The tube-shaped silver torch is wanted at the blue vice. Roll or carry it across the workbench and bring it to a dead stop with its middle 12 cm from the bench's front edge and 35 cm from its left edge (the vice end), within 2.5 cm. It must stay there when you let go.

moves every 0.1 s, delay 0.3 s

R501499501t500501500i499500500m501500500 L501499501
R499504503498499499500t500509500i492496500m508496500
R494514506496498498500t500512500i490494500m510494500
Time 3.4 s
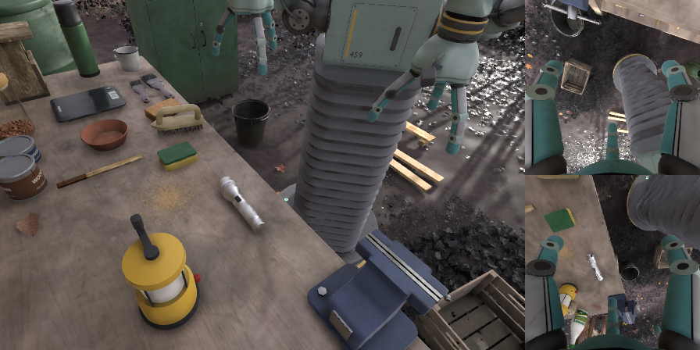C544 R495567417500600500598500482142t500418647i571541647m429541647e465498480 L574575362500600500402500518142t500582647i571459647m429459647e641520384

R488526510493496496500t500511500i491494500m509494500
R483537513490494495500t500508499i491495499m509495499
R480547514487492493500t500506500i491495500m509495500
R477554514486490492500t500505500i491495500m509495500
R480554511487490492500t500506500i490494500m510494500e459590531
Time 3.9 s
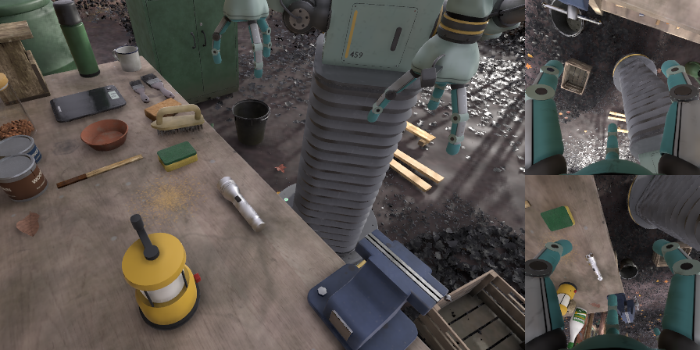C544 R492575419504600493599495486121t500431647i559534647m441534647e458507486 L574575362500600500402500518142t500582647i571459647m429459647e641520384

R484549505489490494500t500507500i490494500m510494500e470582523
R489542500491490496500t500508500i491495500m509495500e484555516
R491539495492490498500t500508500i496498500m504498500e492535511
R494537487494488500500t500508500i497498500m503498500e492537495
R497538479496487501500t500501500e489564478
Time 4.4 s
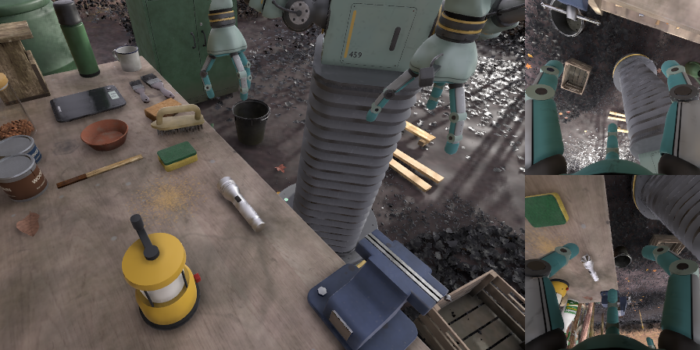C544 R484597422517596476599483502092t500441647i545526647m455526647e443540499 L574575362500600500402500518142t500582647i571459647m429459647e641520384

R498532475498487502500t500509500i482489497m518489497e491595465
R501523476500491502500t500503500i499500500m501500500e499606458 L500499501
R504513478501493502500t500501500i501500500m499500500e506587457
R507508480501494503500t500499500i509505501m491505501e510557457
R508506480502494503500i505503500m495503500e509534461
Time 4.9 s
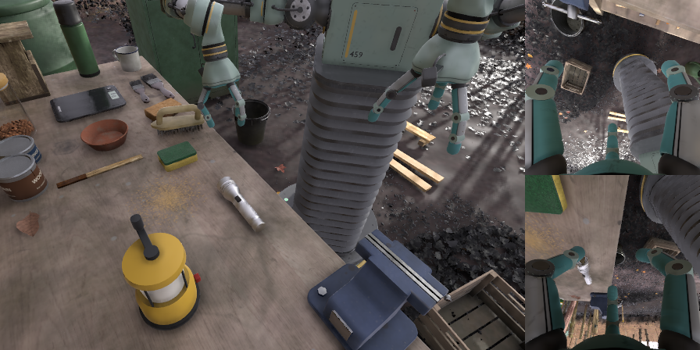C544 R481612413521594474597485521068t500451647i534519646m466519646e440568492 L574575362500600500402500518142t500582647i571459647m429459647e641520383

R508506478502494504500t500501500
R510507468503492505500
R514508455504489507500
R519508444506486509500
R522507438507485511500
